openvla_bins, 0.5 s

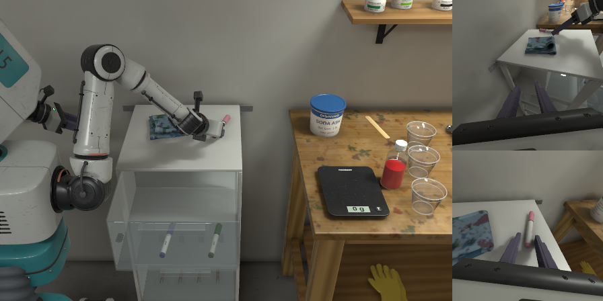R -37 -65 1565, 26 7 96, 94 20 -27, 38. L -445 -72 1573, 73 25 64, 46 52 -73, 40. Camera 1095, 0 -81 -58

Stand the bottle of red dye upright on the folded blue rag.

131 124 132 65 114 146 75 128 128 128 128 128 128 80
